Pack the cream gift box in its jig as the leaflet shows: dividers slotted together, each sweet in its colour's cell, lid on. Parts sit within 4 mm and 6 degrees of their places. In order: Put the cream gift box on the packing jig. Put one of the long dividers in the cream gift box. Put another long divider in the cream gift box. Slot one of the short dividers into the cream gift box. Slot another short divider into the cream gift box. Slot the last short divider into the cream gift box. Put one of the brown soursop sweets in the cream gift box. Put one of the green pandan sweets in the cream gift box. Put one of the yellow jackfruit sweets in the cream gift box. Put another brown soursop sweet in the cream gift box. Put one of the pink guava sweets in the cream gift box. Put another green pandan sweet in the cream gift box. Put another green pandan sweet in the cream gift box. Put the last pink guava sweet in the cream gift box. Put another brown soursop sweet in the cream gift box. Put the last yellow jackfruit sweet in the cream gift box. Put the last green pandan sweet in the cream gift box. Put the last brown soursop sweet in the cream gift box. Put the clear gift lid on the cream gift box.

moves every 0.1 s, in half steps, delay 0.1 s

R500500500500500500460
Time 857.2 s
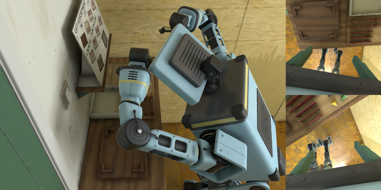C546 R540717526500600500530500595110e587692579 L494713454500600500530500596110e488684382

R500500500500500500460 L496494495502500499500
R500500500500500500460 L491486489504498498500
R500500500500500500460 L480470478508494499500
R500500500500500500460 L468452465513490499500
R500500500500500500464 L460440451518486497500
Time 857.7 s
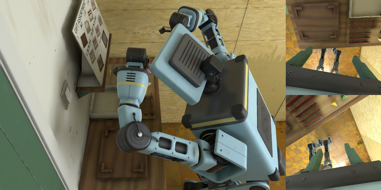C546 R540717526500600500530500595046e587692579 L489706450501600506525494597110e488684376

L461440447520486496500
L475460465514490498500
L491484489
hold
hold
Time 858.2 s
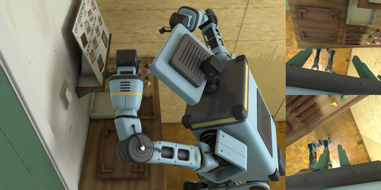C546 R541717526500600500530500595024e587692579 L484698443502599516518484597110e489684368

hold
B500500505
B499499518
B497498535
B496497550
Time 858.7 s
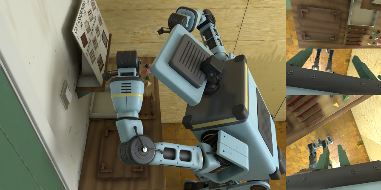C546 R536717523500600500525500597024e580692578 L484698437501599516513484598110e493684363

B496496561
B496495567
B496495566
R500500500 B496496560
B497497550
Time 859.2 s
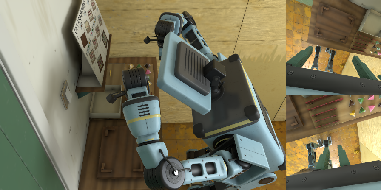C546 R520717507500600500502500600024e550692571 L490698411497599516490484598110e516684341

B498498536
B499499519
hold
L500500500
hold
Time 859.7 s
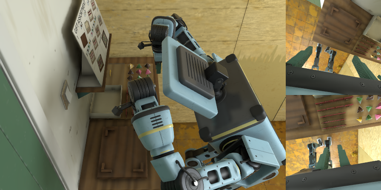C546 R516717502500600500495500600024e541692568 L493698404496599515483484597110e524684336

hold
R498502501
R492508506500494500500e494514502
R481516512500488500500e489526505
R467530520500478500500
R454540525500468500500
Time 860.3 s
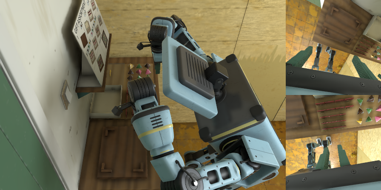C546 R513719504500600500488500599024e540697569 L493698404496599515483484597110e524684336

R451544529500464500500
R453542528500464500500e504524509
R457540527501462502500e506520508
R456538525501462502500e503520507
R458538524501462502500e500520504
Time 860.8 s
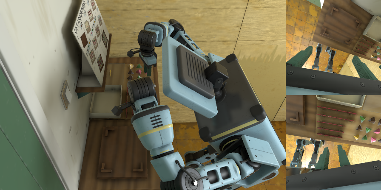C546 R501731511500600500456500590024e540704571 L492698404496599515483484597110e523684336

R458538524500462500500e500518504
R461536525500462500500
R461534525501462502500
R460536523501462502500
R460536523501462502500
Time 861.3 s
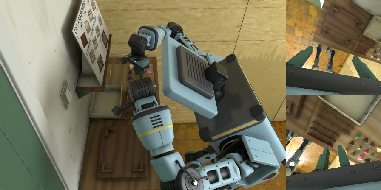C546 R490741518500600500427500568024e539709571 L493698404496599515483484597110e523684336

R460536523500462500500
R460536523500462500500
R460538523501462502500
R458538524501462502500
R459542526500462500500
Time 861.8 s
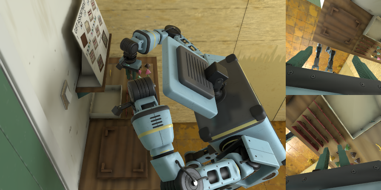C546 R479751524500600500408500538024e537713571 L492698404496599515483484597110e523684336

R460548523500462500500e491510495
R466556518501464502500e495510498
R476562514501466502500
R488554507500474500500
R496536502501484502500
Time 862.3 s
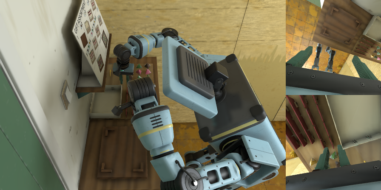C546 R471766529501600500400501506024e535717570 L492698404496599515483484597110e524684336

R500518500499492503500
hold
R500498500500500500500
hold
R498500501500500500496
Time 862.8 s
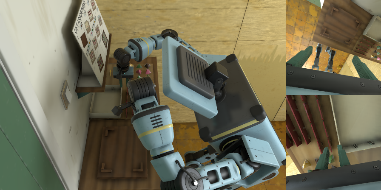C546 R471769529500600500400500500024e535717570 L493698404496599515483484597110e524684336

R494506500
R487514501500500500492
R479526502502502499500
R475538502
R480542499
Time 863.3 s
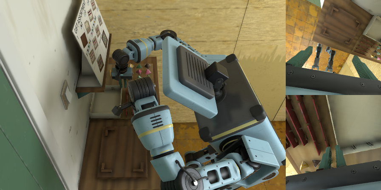C546 R467773530500600501400500501013e532719568 L493698404496599515483484597110e524684336

R491540499
R500530500
R500520500
R500510500
hold
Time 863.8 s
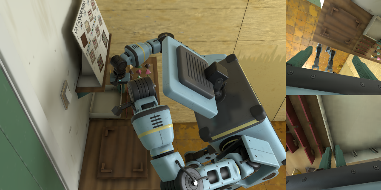C546 R465781530500600501400500501013e531722567 L493698404496599515483484597110e524684336

hold
R500500500500500500487
hold
hold
hold
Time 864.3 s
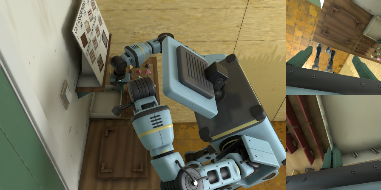C546 R465782530500600501400500501003e531722567 L492698404496599515483484597110e523684336

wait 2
R500496500
R502488499
R508468499
R517450495e512478508
R533444469
R546450438
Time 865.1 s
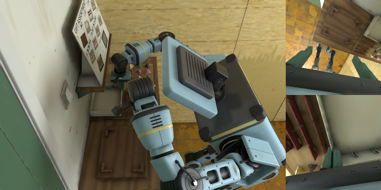C546 R468774528500600501400500501003e533718568 L492698404496599515483484597110e524684336

R548470411
R545488395
R542498387e458490467
R539498386e453484461
R535496386
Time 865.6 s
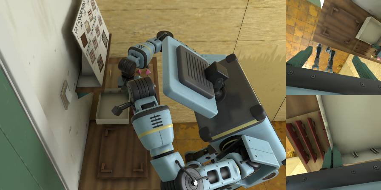C546 R480768502500600501400500501003e525715562 L492698404496599515483484597110e524684336

R533498387
R531498386
R527496383e439492421
R523496382e442488413
R522496385e448486405
